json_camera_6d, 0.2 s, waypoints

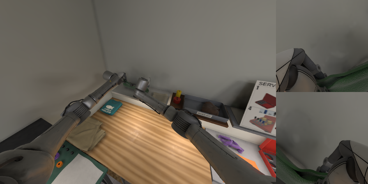R 67 -54 846, 13 48 87, 25 -86 44, 2, tips 16 36 135, 26 53 135, 8 55 136, -11 52 132. L -130 -108 923, 19 48 86, -37 84 -40, 3, tips 16 -38 134, 26 -56 136, 10 -60 137, -11 -51 131. Base. Head 8 35. Camera 861, 0 -82 -58
{"right": {"position": [0.067, -0.054, 0.846], "rotation": [-0.959, -0.161, 0.232, 0.250, -0.865, 0.435], "gripper": 0.002, "thumb": [0.016, 0.036, 0.135], "index": [0.026, 0.053, 0.135], "middle": [0.008, 0.055, 0.136], "ring": [-0.011, 0.052, 0.132]}, "left": {"position": [-0.130, -0.108, 0.923], "rotation": [0.911, 0.242, -0.334, -0.368, 0.842, -0.395], "gripper": 0.003, "thumb": [0.016, -0.038, 0.134], "index": [0.026, -0.056, 0.136], "middle": [0.010, -0.060, 0.137], "ring": [-0.011, -0.051, 0.131]}, "base": [0.000, 0.000, 0.000], "head": [0.139, 0.610]}

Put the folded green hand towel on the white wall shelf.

{"right": {"position": [0.062, -0.040, 0.844], "rotation": [-0.960, -0.157, 0.232, 0.246, -0.871, 0.425], "gripper": 0.000, "thumb": [0.023, 0.085, 0.109], "index": [0.018, 0.028, 0.122], "middle": [0.005, 0.040, 0.128], "ring": [-0.011, 0.052, 0.132]}, "left": {"position": [-0.136, -0.095, 0.921], "rotation": [0.911, 0.239, -0.337, -0.366, 0.846, -0.388], "gripper": 0.000, "thumb": [0.023, -0.083, 0.110], "index": [0.018, -0.029, 0.122], "middle": [0.005, -0.043, 0.128], "ring": [-0.011, -0.051, 0.131]}, "base": [0.000, 0.000, 0.000], "head": [0.138, 0.612]}
